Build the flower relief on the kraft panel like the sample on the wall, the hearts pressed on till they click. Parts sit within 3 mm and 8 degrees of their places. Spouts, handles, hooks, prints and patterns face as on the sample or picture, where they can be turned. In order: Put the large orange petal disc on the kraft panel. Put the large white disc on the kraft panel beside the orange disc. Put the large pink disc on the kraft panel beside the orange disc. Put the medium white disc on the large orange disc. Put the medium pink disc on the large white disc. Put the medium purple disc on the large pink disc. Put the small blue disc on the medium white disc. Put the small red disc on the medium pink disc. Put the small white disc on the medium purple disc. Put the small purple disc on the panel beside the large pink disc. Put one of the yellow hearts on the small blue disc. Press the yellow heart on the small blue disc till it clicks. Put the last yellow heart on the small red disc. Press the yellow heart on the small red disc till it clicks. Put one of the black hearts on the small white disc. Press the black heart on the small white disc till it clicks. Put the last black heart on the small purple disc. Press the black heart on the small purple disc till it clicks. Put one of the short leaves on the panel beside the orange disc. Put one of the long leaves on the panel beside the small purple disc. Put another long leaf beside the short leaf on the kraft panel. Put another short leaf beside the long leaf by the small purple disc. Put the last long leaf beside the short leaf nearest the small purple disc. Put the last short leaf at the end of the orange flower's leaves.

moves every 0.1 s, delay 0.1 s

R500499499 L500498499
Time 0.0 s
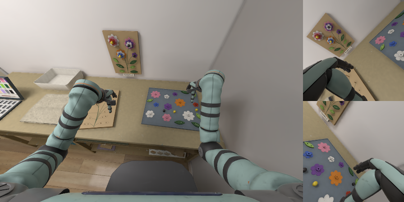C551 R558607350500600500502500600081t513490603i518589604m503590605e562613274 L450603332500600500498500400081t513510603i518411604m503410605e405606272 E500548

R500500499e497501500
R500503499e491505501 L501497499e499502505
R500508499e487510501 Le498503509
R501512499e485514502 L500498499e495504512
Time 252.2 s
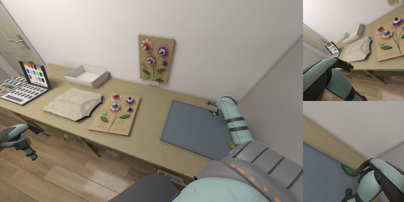C545 R617631356500600500572500570022t513516591i514563592m506536562e603607267 L408587285500600500549500413081t513510603i518411604m503410605e382588218 E470540

R523500501500518499500
R523501501500519499500
R524501502500519499500
R524500502500518499500
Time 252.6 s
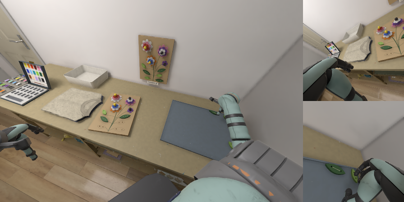C545 R627632357500600499589501546022t513516591i514563592m506536562e601608273 L408587285500600500549500413081t513510603i518411604m503410605e382588218 E470540

R524501501501518499500
R523501501501519499500
R523501502500519500500
R524501502500518500500
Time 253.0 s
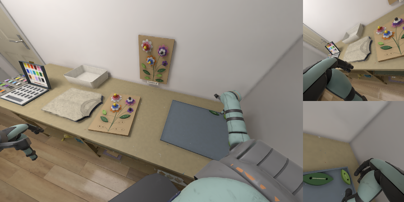C545 R638633358500600500598500519022t513516591i514563592m506536562e599606281 L408587285500600500549500413081t513510603i518411604m503410605e382588218 E470540

R523501502500517499500
R521503501500516499500
R513510500500511499500
R505514499
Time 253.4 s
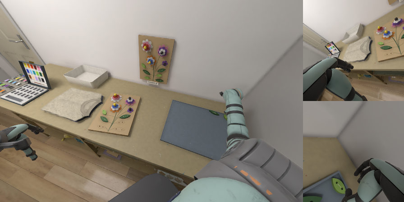C545 R648636359500600499600500494022t513516591i514563592m506536562e598602290 L408587285500600500549500413081t513510603i518411604m503410605e382588218 E470540

R501509499
R500502499501500500500
R499498499
hold
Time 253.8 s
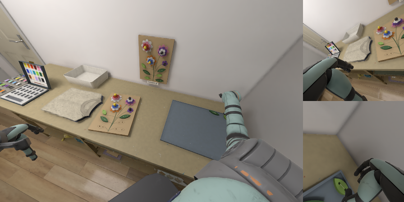C545 R649639359500600500600500492022t513516591i514563592m506536562e598601291 L408587285500600500549500413081t513510603i518411604m503410605e382588218 E470540

R499499499
R496507500500501500500
R494515500e498502500
R495516500e499501499
R498513499
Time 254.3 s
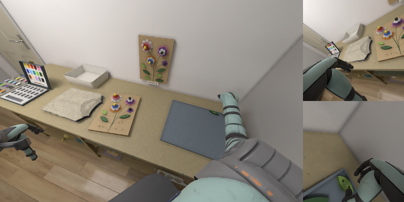C545 R647643360500600500600500491022t513516591i514563592m506536562e597602291 L408587285500600500549500413081t513510603i518411604m503410605e382588218 E470540

R498508499
R496504499
R494502499
R494501499
